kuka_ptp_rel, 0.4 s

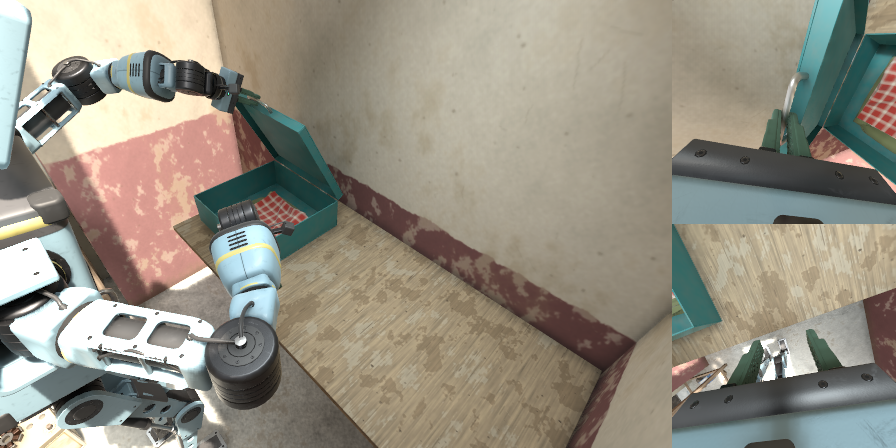R joints 95 62 -89 126 -103 86 -108, 392 -274 244, 21 -3 -98, -14 -99 0, 61. L joints 118 27 -99 84 54 -62 -21, 669 135 486, 87 -1 -49, -49 1 -87, 10. Torso joints 517. Base. Camera 99 -784 924, 53 52 -66, 71 -70 2

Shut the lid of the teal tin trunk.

R: PTP_REL {A1 0.03, A2 0.11, A3 0.02, A4 0.27, A5 -0.02, A6 0.05, A7 0.16}
L: PTP_REL {A1 0.48, A2 1.21, A3 0.19, A4 2.90, A5 -0.40, A6 -1.29, A7 1.23}
L: GRIP(0.0)
